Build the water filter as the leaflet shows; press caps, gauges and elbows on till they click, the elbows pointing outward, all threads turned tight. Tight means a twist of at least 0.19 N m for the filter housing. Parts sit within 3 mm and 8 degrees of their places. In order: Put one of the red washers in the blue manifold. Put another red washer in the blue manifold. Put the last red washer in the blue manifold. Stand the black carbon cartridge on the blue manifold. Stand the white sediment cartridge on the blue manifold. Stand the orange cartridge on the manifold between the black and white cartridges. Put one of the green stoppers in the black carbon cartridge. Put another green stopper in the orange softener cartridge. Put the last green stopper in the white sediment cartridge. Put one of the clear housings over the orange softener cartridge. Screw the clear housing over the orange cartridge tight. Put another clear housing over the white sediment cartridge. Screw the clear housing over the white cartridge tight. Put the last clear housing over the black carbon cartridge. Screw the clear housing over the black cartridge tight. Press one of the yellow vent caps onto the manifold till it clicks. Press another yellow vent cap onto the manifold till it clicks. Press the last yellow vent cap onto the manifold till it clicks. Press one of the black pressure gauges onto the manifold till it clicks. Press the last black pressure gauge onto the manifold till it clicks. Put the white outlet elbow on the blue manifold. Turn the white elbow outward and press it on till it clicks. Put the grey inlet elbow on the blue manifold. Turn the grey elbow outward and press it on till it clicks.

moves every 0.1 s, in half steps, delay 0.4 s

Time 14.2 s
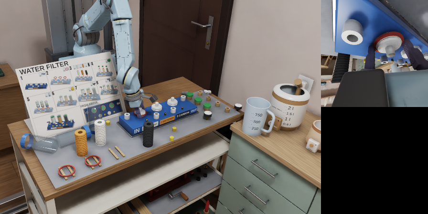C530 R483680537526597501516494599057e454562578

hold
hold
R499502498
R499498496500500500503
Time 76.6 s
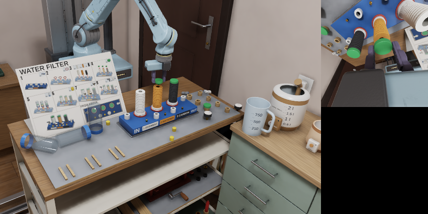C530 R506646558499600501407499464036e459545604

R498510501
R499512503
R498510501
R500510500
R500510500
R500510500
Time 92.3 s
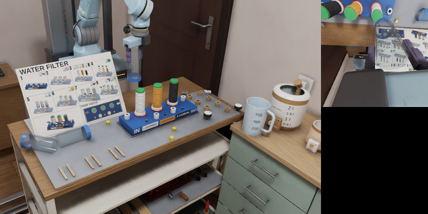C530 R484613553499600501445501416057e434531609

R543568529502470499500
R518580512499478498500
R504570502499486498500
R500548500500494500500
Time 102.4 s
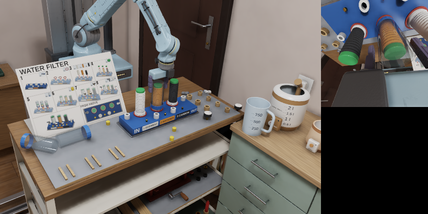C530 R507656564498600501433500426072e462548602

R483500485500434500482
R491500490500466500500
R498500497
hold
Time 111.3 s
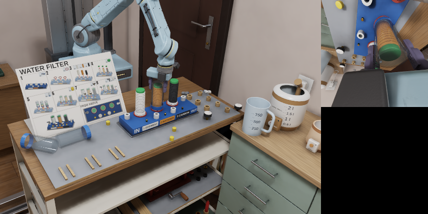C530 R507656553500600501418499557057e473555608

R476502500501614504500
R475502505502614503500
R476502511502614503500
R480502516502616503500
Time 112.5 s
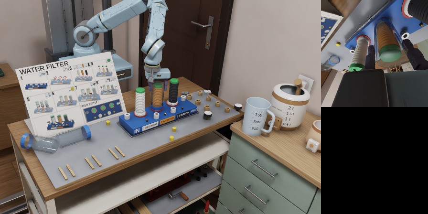C530 R494656557499600501600500503057e493570631

R500500500502500503515
R499500498501494502500
R496498493501474502500
R494498487501448502500
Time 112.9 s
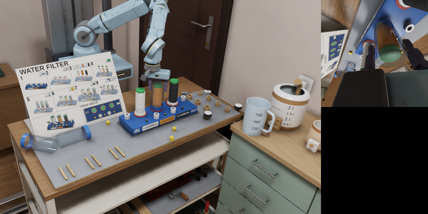C530 R494656558500600501599501486057e494572633

R494500477501416502500
R499502469502396499500
R510500469502388499500
R521500474502388499500
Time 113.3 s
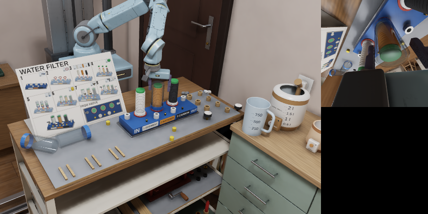C530 R494656557499600501600501505072e492570630

R527500479502388499500
R530498484501386497500
R533498492501388497500
R534500501502388499500
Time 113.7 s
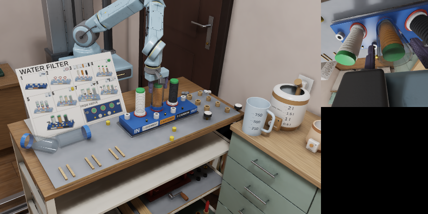C530 R496656551498600502564500577072e485563619

R533500506502388499500
R532498515502386499500
R528498520502388499500
R522500526502388499500
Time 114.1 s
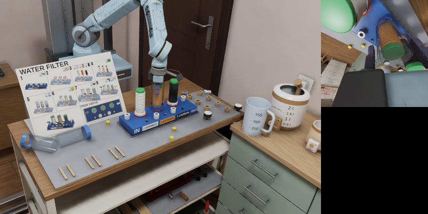C530 R503656549498600501484498599072e479559612

R516500530501386497500
R509500535501388497500
R502500535502388499500
R495498532502388499500
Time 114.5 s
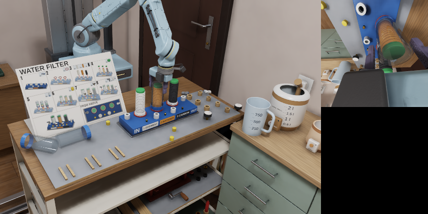C530 R509656553498600501414497552072e474556608

R487498531502388499500
R481500529500386500500
R476500526502388499500
R472500519502386499500
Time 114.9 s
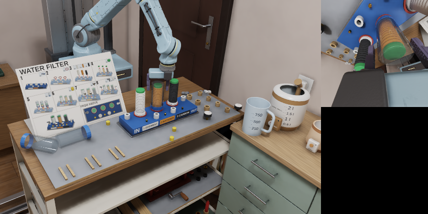C530 R509656560499600502405499469072e467551605

R468498510501388497500
R466500503502392499500
R474500493500410500500
R484500487500434500482
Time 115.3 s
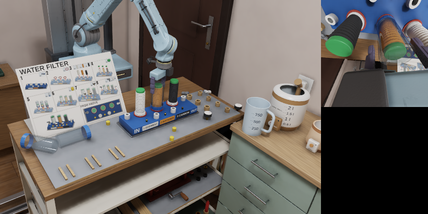C530 R504656566498600502462501407072e459547600

R492500488502464499500
hold
R502500499500500500500
R500500500500500500493
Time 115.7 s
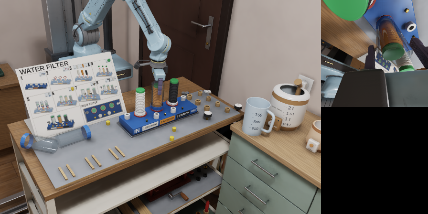C530 R499656565498600501529502404070e452546595

hold
hold
hold
R501500502500506500500
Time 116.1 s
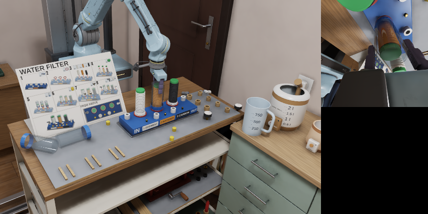C530 R498656564498600502534502406057e451546594

R507500503500526500500
R514500503498552501500
R520500501498580501500
R525500498498602501500
R527500494499612503500
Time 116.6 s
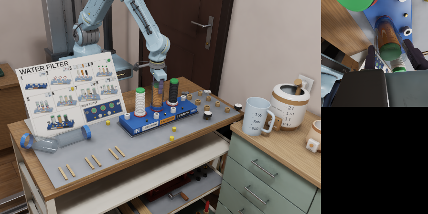C530 R499656564499600502530502405057e452546594

R525500488499612503500
R522500483498614501500
R517500479498612501500
R512500475499612503500
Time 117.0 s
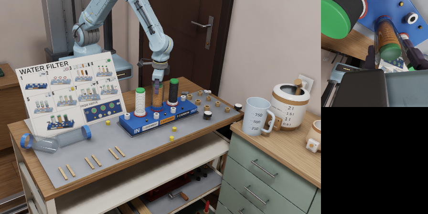C530 R503656564499600502466501406057e459548600

R507500474499614503500
R499500474498612504500e538520525
R495500475498612504500e538522525
R489502476499614506500
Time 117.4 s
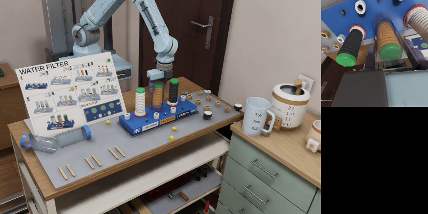C530 R508656560499600502406500465057e467551604

R484502480499614506500
R479502483501614504500
R475502488502612506500
R474502493502612506500
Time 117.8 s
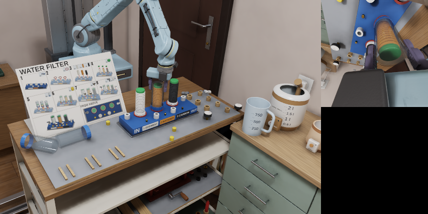C530 R507656554500600501412499547057e473555608

R473502499503612505500
R473502506502614503500
R475502512502614503500
R476502518502616503500
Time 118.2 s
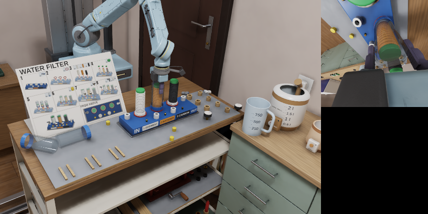C530 R503656550500600500478500598057e479558613

R481504522502616503500
R485504524502612503500
R490504528502610503500
R495504525501592504500
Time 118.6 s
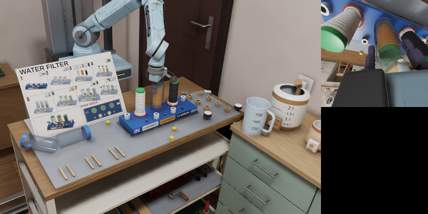C530 R497656552499600500560500580057e485563621

R501500497500486500504
hold
hold
hold
